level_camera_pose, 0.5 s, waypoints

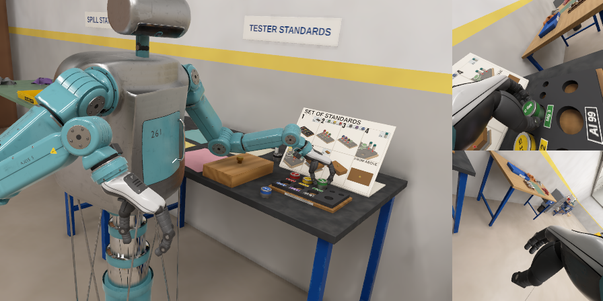R -125 375 587, 0 100 0, 96 0 -29, 56, tips 15 11 125, 21 82 125, 4 82 125. L 408 496 1270, 19 98 1, -98 19 -4, 33, tips 15 -21 124, 21 -70 125, 3 -69 125. Base. Camera 548, 2 30 95, 100 -8 0
R469594397500600500596500471056t500500500i500500500m500500500 L602624567519598501402519496033t500500500i500500500m500500500 B500500500

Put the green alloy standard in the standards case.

Rt500499500 L602625567519598500402519497019t501483496i500510498m501504499 B500501500
